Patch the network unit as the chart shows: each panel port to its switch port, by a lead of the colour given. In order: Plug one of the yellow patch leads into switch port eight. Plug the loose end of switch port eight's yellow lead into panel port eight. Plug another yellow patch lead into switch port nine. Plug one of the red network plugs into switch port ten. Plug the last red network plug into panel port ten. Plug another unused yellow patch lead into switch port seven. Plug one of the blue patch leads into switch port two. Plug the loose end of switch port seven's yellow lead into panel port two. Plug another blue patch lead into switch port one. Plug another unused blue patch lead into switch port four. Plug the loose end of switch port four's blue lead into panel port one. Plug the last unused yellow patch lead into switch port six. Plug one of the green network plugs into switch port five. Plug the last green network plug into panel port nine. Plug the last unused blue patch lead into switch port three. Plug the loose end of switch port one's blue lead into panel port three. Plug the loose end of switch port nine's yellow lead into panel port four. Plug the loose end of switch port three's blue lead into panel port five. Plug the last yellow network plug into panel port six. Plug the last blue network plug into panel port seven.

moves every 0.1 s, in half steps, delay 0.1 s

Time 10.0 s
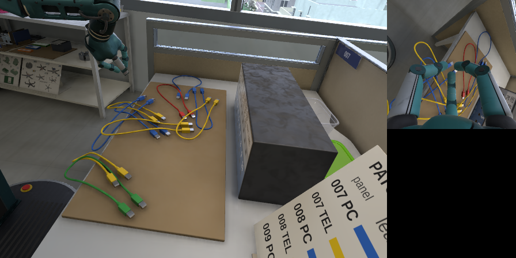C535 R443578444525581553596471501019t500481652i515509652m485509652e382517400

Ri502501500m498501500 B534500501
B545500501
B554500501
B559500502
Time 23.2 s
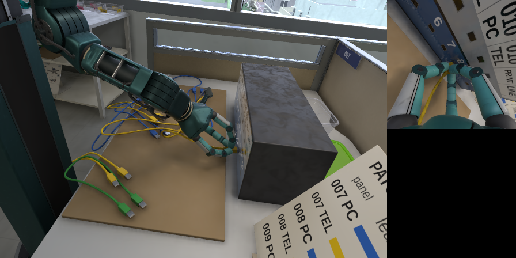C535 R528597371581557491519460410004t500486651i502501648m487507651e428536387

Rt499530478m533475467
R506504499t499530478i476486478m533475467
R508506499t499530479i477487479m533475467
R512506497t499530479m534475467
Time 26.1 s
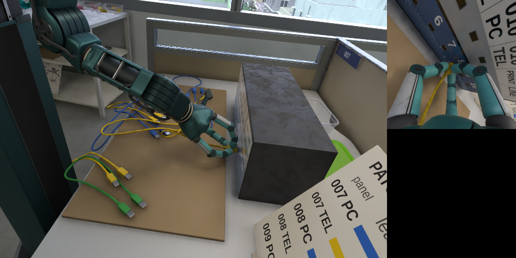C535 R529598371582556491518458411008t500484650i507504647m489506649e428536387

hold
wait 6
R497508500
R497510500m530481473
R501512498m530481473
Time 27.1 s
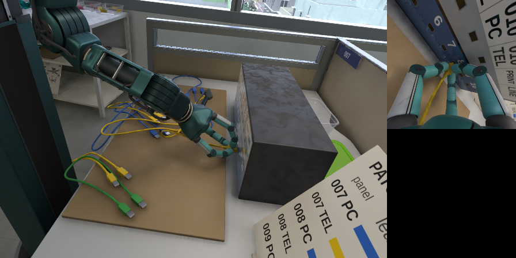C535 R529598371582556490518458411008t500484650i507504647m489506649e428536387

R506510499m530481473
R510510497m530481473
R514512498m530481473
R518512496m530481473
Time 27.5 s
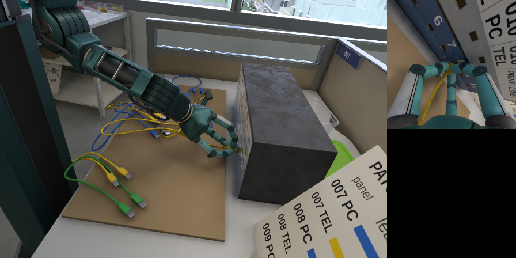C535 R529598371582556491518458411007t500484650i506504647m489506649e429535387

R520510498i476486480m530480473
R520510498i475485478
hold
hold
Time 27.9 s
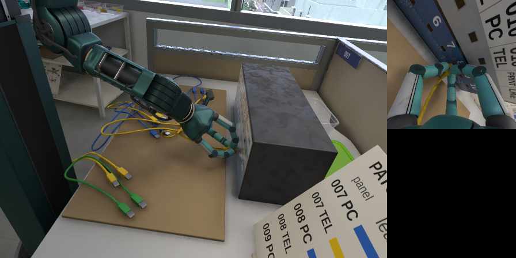C535 R530598371582556491518458411006t500485649i504503645m489506649e430535386

hold
R518510496
R518506496
R518504496
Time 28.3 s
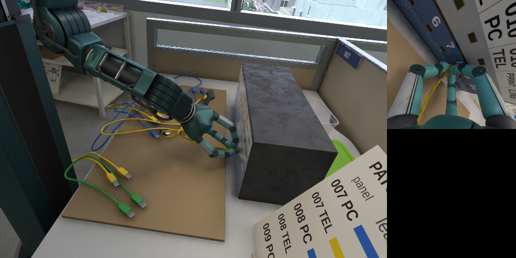C535 R530598371582557491519459411005t500485649i503502645m489506649e430535386

R518504496
Ri478487481m531482473
hold
hold
R506504499t500513493i489493492m517490489
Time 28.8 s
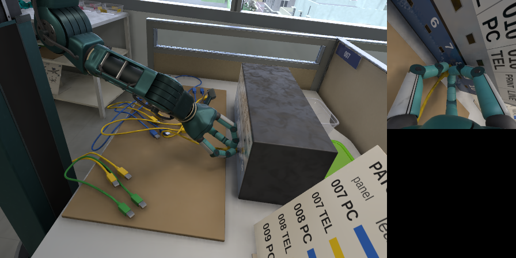C535 R530597371582557491519459411003t500485649i502501644m489506649e431535386

R500502500t500500499i500500501m501500500
R499504502t500499500i501501500m499500500
Rt500499500i502501500m499500500
R496504502t500499500i503502500m499501499
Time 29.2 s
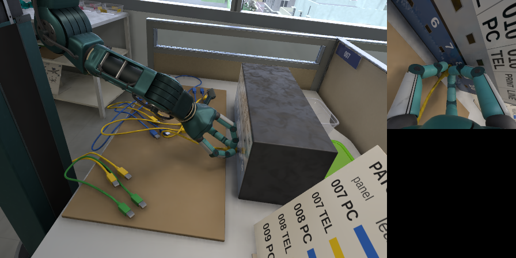C535 R530597371582557491519459411006t500483650i502501644m487507650e430536387

R492506501t500496502i510506507m498501501
R492506501t500502500i503501504m506497498
R492504501t500510496i492495497m515491493
R494502501t500517491i481489487m522487486
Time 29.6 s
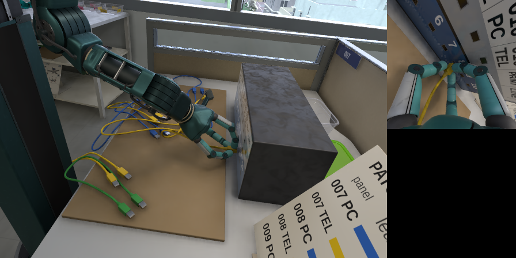C535 R529598371582557491519459411012t500482651i509505649m487507650e429536387

Rt500510495i487493492m513493492
R496504502502500501500t500507497i491495495m509495495
Rt500509496i489494493m511494493
Rt500519490i478487483m523487483
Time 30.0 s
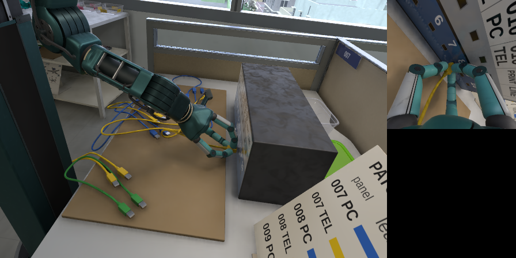C535 R528598371582557491518459411010t500482650i508504649m489506650e428536387

Rt500526483i471483472m531482473
Ri470483472
Ri471483473
Ri472484475m531482473
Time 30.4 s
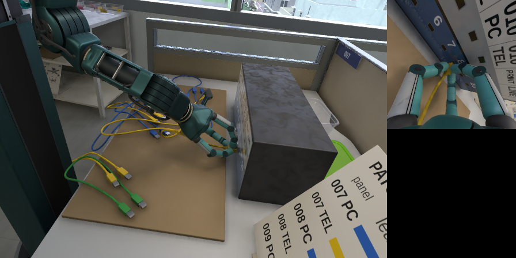C535 R528598371582556491518458411007t500484650i506503647m489506649e428536387

Ri473484475m531482472
hold
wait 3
R496510502
R499510502
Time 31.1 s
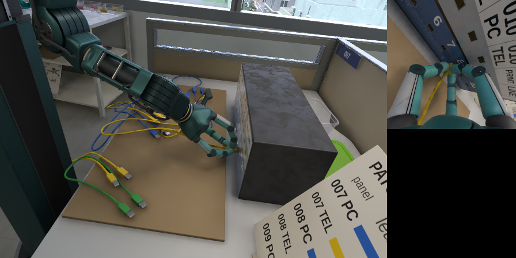C535 R528598371582556491518458411006t500484649i505503647m489506649e428536387

R504510501
R508510499i474485476
R513510500
R517510498i475485478
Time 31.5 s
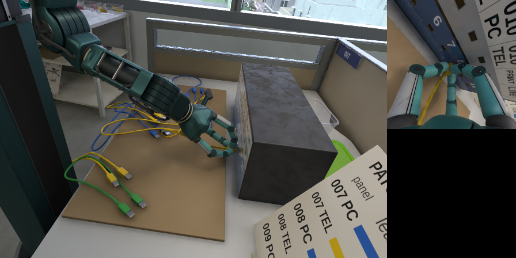C535 R529598371582556491518459411006t500484649i505503647m489506649e429536387

R520510498
R520510498i474485477
hold
hold
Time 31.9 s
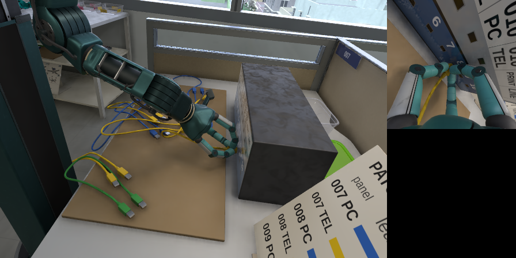C535 R530598371582556491518459411005t500484649i504502645m489506649e430535386

hold
R506508499t500513493i487492490m517490488
R497504500t500500501i500500501m501500500
R497502500t500499500i501501500m499500500
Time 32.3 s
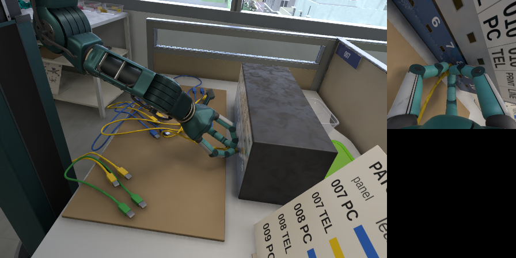C535 R530598371582556491518459411005t500484649i503502645m489506649e430536386

Rt500501500i499500500m501499500
R496506502t500502499
R492508504t500496502i510506507m497502502
R492508504t500508497i496498499m512493494
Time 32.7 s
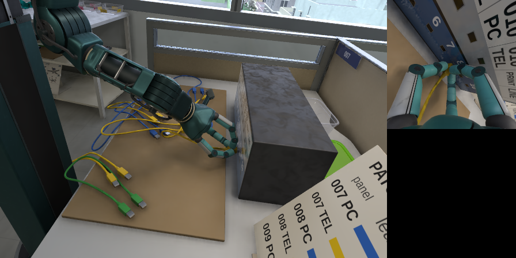C535 R529598371582557491518459411008t500482650i504502646m487507650e429536387

Rt500517491i484491489m523487484
Rt500515493i483490488m520489487
R500502500t500513493i482490487m519489486
Rt500514493m520489486
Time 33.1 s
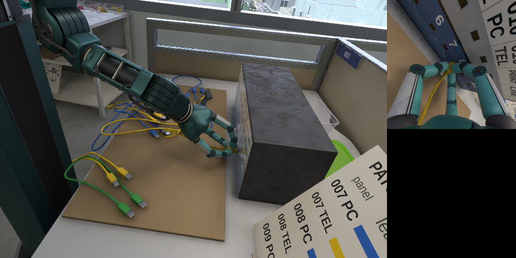C535 R528598371582557491519459411009t500484650i508504649m488507650e428536387

Rt500515492i482489486m521488485
Rt500516491i481489486m522488484
hold
Rt500517490i481489485m523487483
Rt500518490i480489485m524486482
Rt500519489i479488484m525486481
Ri479488483m526485480
Rt500520488i478488483m526485479
Rt500521487i478487482m527484478
Rt500522487i477487481m528484477
Rt500522486i476486480m529484476
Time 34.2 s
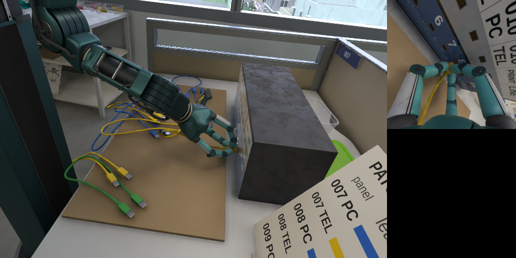C535 R528598371582556491518459411007t500484650i506503648m489506650e428536387

R498506499
R504506498t500524485i475486478m530483474
R508508499i474485477m531482473
R512508497
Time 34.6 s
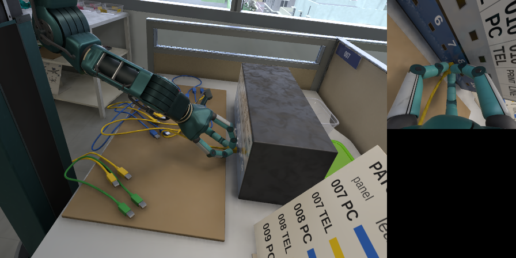C535 R528598371582556491518459411007t500484650i505503647m489506650e428536387

R515508497t500525484i473485477m532481471
R520508498
R521508496
R520510498i475486477
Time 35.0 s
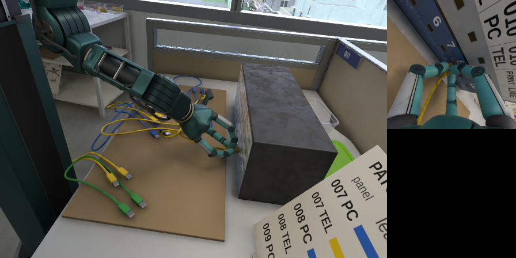C535 R529598371582556491518459411005t500485650i503502646m489506650e430535387

hold
R518510496
hold
hold
hold
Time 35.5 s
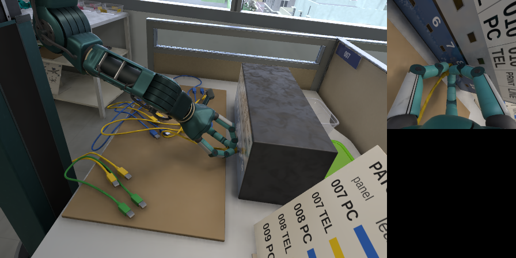C535 R529598371582557491519459411004t500485649i503501645m489506650e430535386

R518508496
R521506496
R522504495
hold
hold
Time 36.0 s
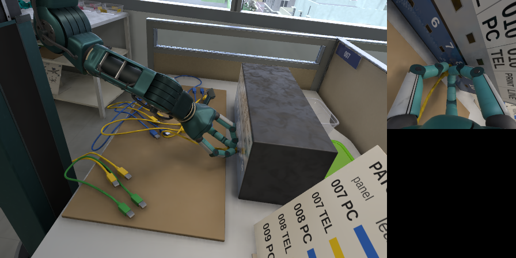C535 R530597371582557491519459411003t500485649i501501644m489506650e430536386

hold
hold
R512504497t500513493i488493491m518490488
R508504499t500499500i500500501m501500500
R508504499i501501500m499500500
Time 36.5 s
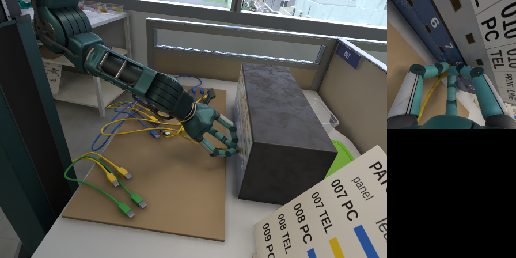C535 R530597371582557491519459411003t500484649i500500644m489506650e430536386

R507504498t500499500i502501501m499500500
R500506500t500499500i503502501m499500500
R492506501t500498500i503502501m499501500
R486506502t500498500
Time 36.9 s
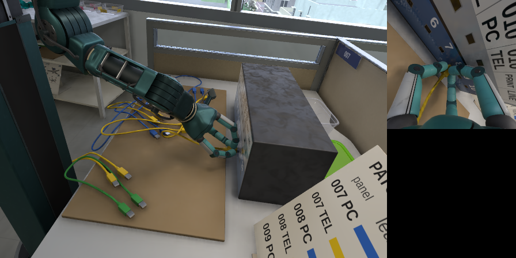C535 R530597371582557491519459411008t500482650i502501644m487508650e430536386

R483504502t500501499i498499499m501499499
R482504504
R485504503t500497502i510506506m495503502
R490504503i507504505m499501501
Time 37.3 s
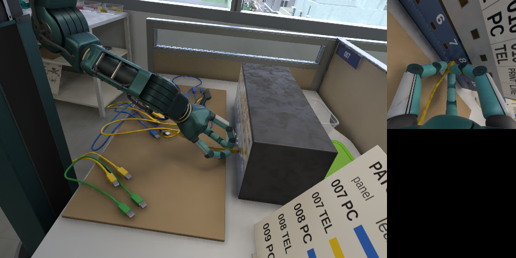C535 R527598371582557491519459411011t500481649i506503646m486508650e427536388

Rt500498502i512507505m496502502
Rt500500501
hold
Ri502501501
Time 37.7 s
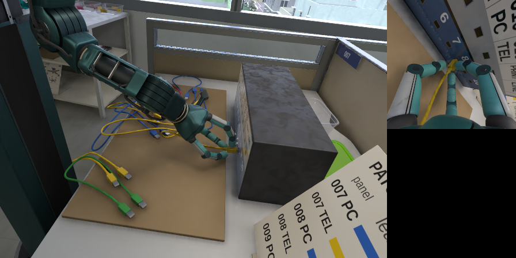C535 R526599371581557491519459411024t500478652i517510652m483510652e426536388

hold
Rt500502500i498499500m502499500
Rt500504500i495497500m504498500
Rt500504500
Rt500504500i495497500m504498500
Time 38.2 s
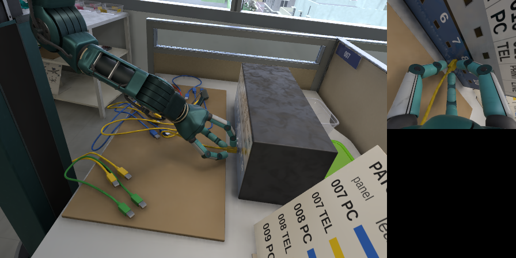C535 R526599371582557491519459411022t500481652i517510653m484509652e426536388

Rt500504500i495497499m504498500
Rt500504500i495497499m504498500
Rt500502500i496497500m504498500
Rt500502499i498499499m503498498
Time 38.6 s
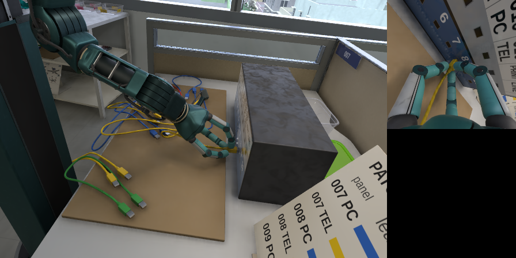C535 R526599371582557491519459411012t500485653i511507652m488507653e426536388

Rt500505497i494496496m507496495
hold
Rt500506498i493496496m506496497
hold
R501500498
R503498500
hold
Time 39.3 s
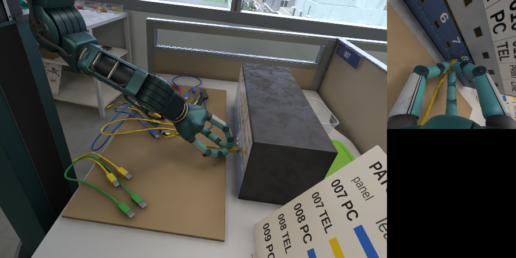C535 R525599371582557491519459411008t500487652i510506652m490506651e426535388

R503500500i495497498
hold
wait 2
R503500500
R506498499
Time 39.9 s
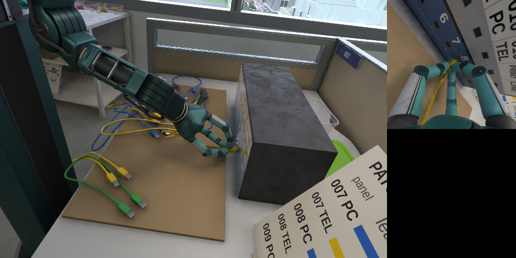C535 R525598371582557491519459411007t500487652i509505652m490506652e426535388

R508500499
R512500497
R518500496
R521500496
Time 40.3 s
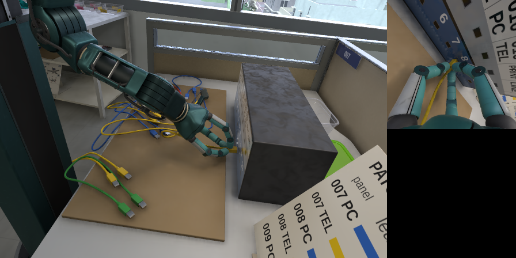C535 R526598371581557491519459411007t500487652i509505651m490506652e427536388

R524500496498500499500
R524500496
hold
hold
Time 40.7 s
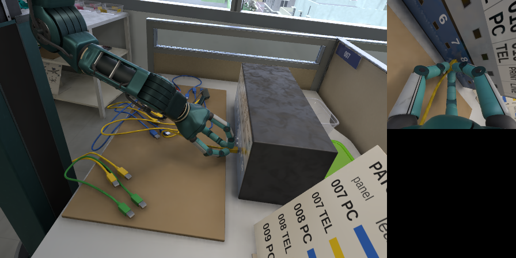C535 R526598371581558491519459411007t500487652i509505651m489506652e427536388

hold
hold
R524496496
hold
hold
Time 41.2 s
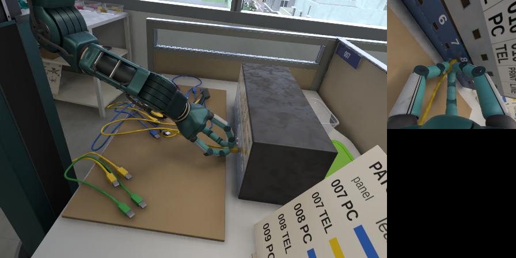C535 R527598371581558491519459411007t500487652i508505651m490506651e427536388

R517498495
hold
hold
hold
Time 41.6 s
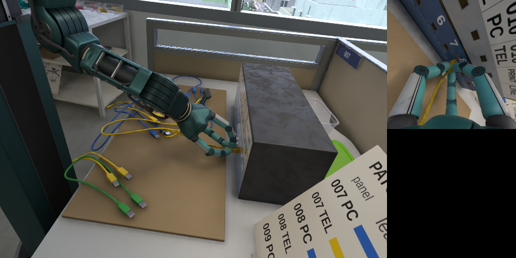C535 R527598371581558491519459411007t500487652i508505651m489506652e428536387

R510500497
R504500498
R501502498
R501502498t500503498m505497498
R500502500t500501499i499499499m501499499
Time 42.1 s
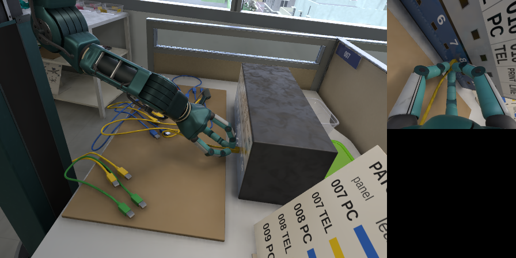C535 R527598371581557491519459411007t500487652i509505651m490506651e427536388

Rt500499500i501500500m499500500
Rt500499500i501501500m498501500
Rt500498500i502501500m498501500
Rt500497500i502501500m497501500
Ri503501500
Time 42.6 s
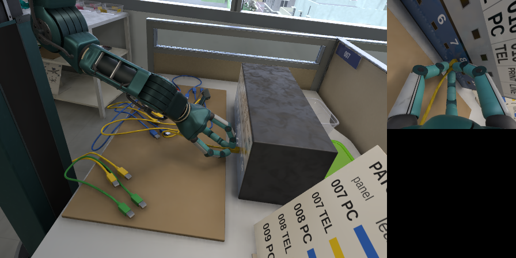C535 R527598371582557491519459411011t500485652i510506651m488507652e427536388

Rt500499500
Ri503502500
R497500500
R493496499t500497501i505503501m497502501
R486490502t500497500m496502501
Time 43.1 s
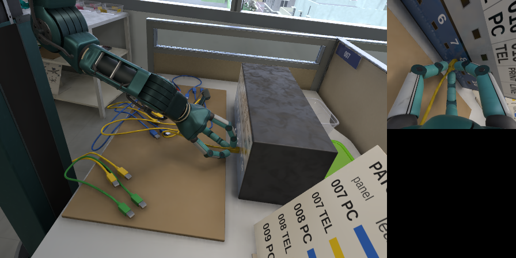C535 R526598371582557491519459411016t500483652i514508652m486508652e427536388

R478480503t500497500
R471462505
R469446504
R478450503
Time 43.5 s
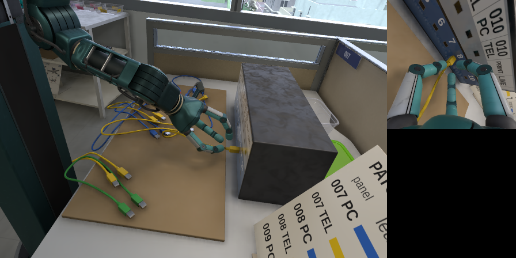C535 R521592372581557491519459411024t500480652i517510652m483510653e422535390

R486464502
R494482501
R500492500
hold
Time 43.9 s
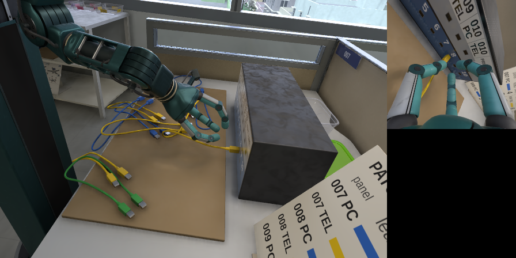C535 R519585372581557491519459411024t500480652i517510652m482510653e418535393

hold
hold
R501504518499490502500
R502506540496478505500
R502510562497464508500
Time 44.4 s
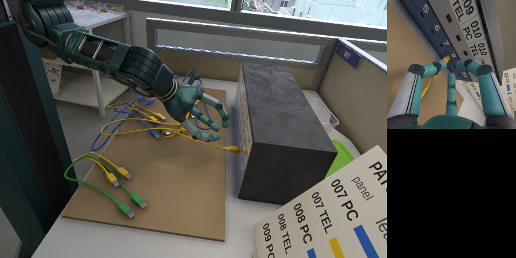C535 R519586374582557493521459412024t500480652i517510652m482510653e418535393

R499512578495454509500
R497512587495448509500
R497510587495448509500
R499510586497448510500
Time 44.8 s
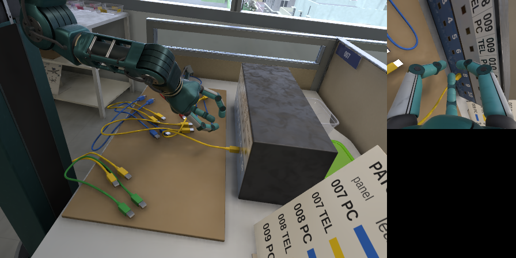C535 R518588390577562515550457424024t500479652i517510652m482510653e421535390

R499510586497448510500
R497508587495446509500
R496508586495446509500
R494506585494448511500
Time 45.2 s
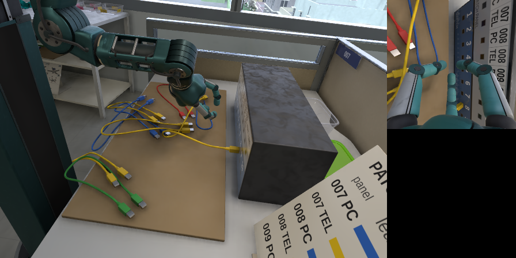C535 R517590409562568540577459451024t500479652i517510652m482510653e430535387

R495504587494448511500
R493502589494448511500
R492502585495450509500
R491500572495458506500
